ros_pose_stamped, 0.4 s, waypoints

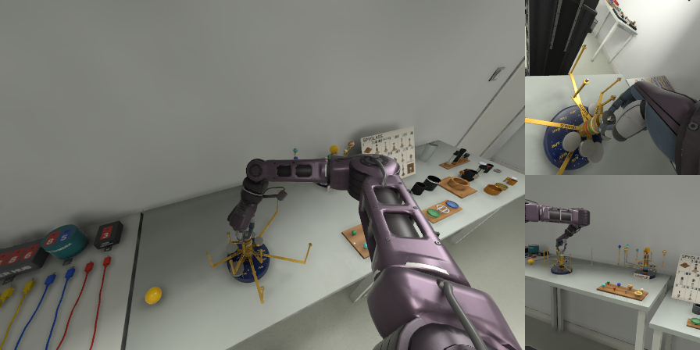R 429 -103 161, 0 0 -100, -55 83 0, 15, tips 14 19 104, 13 55 105, 6 38 53, -9 36 47, -18 35 43. Base. Camera 130 -35 638, 72 -29 -63, -38 -93 0
pose: {position: {x: 0.4288, y: -0.1032, z: 0.1610}, orientation: {x: 0.287, y: -0.958, z: 0.001, w: 0.002}}
gripper: {position: 0.0148}
thumb: {thumb_x: 0.0140, thumb_y: 0.0189, thumb_z: 0.1043}
index: {index_x: 0.0127, index_y: 0.0547, index_z: 0.1052}
middle: {middle_x: 0.0058, middle_y: 0.0379, middle_z: 0.0526}
ring: {ring_x: -0.0089, ring_y: 0.0358, ring_z: 0.0468}
little: {little_x: -0.0184, little_y: 0.0353, little_z: 0.0425}
base: {forward: 0.0000, left: 0.0000, turn_left: 0.000}

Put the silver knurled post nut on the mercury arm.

pose: {position: {x: 0.4308, y: -0.1035, z: 0.1607}, orientation: {x: 0.211, y: -0.977, z: 0.000, w: 0.002}}
gripper: {position: 0.0005}
thumb: {thumb_x: 0.0129, thumb_y: 0.0288, thumb_z: 0.1023}
index: {index_x: 0.0147, index_y: 0.0440, index_z: 0.1023}
middle: {middle_x: 0.0057, middle_y: 0.0375, middle_z: 0.0528}
ring: {ring_x: -0.0087, ring_y: 0.0356, ring_z: 0.0470}
little: {little_x: -0.0180, little_y: 0.0349, little_z: 0.0428}
base: {forward: 0.0002, left: -0.0002, turn_left: 0.000}
